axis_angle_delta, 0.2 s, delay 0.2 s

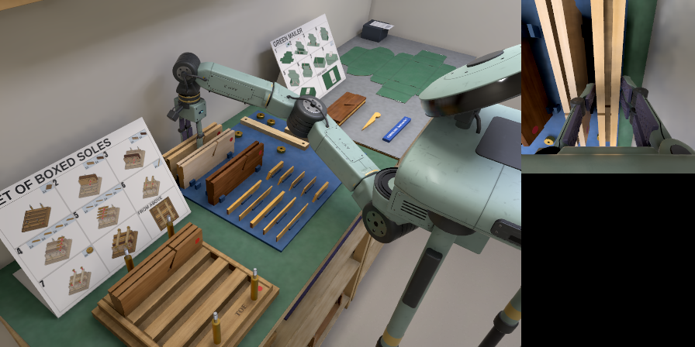R 864 54 96, 0 0 -100, 100 1 0, 42. Base. Camera 92 779 831, 44 -63 -64, -80 -59 3

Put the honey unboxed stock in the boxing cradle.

position: -0.1 -0.1 0.0; gripper: 2.3
